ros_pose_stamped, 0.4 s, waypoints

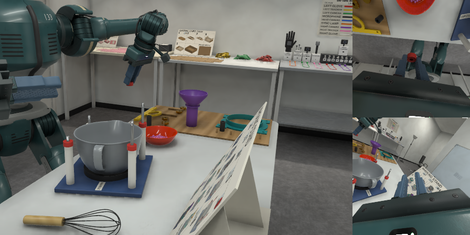R 569 -218 307, 24 97 -1, 69 -16 71, 20. L 272 265 218, -40 -7 -91, 19 -98 0, 22. Base. Camera 1096 -540 439, -58 76 -29, 79 62 4
right_pose: {position: {x: 0.5686, y: -0.2175, z: 0.3075}, orientation: {x: -0.350, y: -0.618, z: -0.678, w: 0.188}}
right_gripper: {position: 0.0197}
left_pose: {position: {x: 0.2725, y: 0.2651, z: 0.2179}, orientation: {x: 0.973, y: 0.093, z: -0.209, w: 0.018}}
left_gripper: {position: 0.0224}
base: {forward: 0.0000, left: 0.0000, turn_left: 0.000}

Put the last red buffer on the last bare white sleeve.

right_pose: {position: {x: 0.5693, y: -0.2175, z: 0.3070}, orientation: {x: -0.352, y: -0.614, z: -0.682, w: 0.187}}
left_pose: {position: {x: 0.3010, y: 0.1477, z: 0.2279}, orientation: {x: 0.964, y: -0.159, z: -0.209, w: -0.033}}
left_gripper: {position: 0.0003}
base: {forward: 0.0001, left: -0.0003, turn_left: 0.000}
